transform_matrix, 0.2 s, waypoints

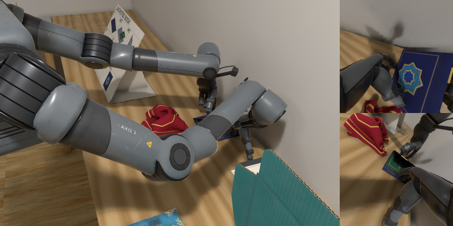R 666 -150 794, 2 -3 -100, 31 95 -2, 96, tips 17 -22 117, 30 114 118, 6 114 120, -19 116 116. L 680 28 807, -33 -33 -89, -61 -64 46, 39, tips 19 -9 112, 27 -86 112, 6 -44 75, -13 -41 67. Base. Camera 18 -730 1448, 46 70 -54, 84 -54 1
right matrix: -0.952 0.305 0.015 0.666 0.305 0.952 -0.030 -0.150 -0.023 -0.024 -0.999 0.794; gripper: 0.096; thumb: 0.017 -0.022 0.117; index: 0.030 0.114 0.118; middle: 0.006 0.114 0.120; ring: -0.019 0.116 0.116
left matrix: 0.718 -0.614 -0.327 0.680 -0.696 -0.638 -0.330 0.028 -0.006 0.465 -0.886 0.807; gripper: 0.039; thumb: 0.019 -0.009 0.112; index: 0.027 -0.086 0.112; middle: 0.006 -0.044 0.075; ring: -0.013 -0.041 0.067
base: 0.000 0.000 0.000

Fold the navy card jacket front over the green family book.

right matrix: -0.953 0.303 -0.004 0.664 0.303 0.952 -0.051 -0.151 -0.012 -0.049 -0.999 0.787; index: 0.030 0.115 0.119; middle: 0.006 0.117 0.120; ring: -0.019 0.117 0.116
left matrix: 0.702 -0.626 -0.341 0.679 -0.713 -0.617 -0.335 0.020 -0.001 0.478 -0.878 0.807; gripper: 0.022; thumb: 0.018 -0.012 0.111; index: 0.026 -0.075 0.111
base: 0.000 0.000 -0.001
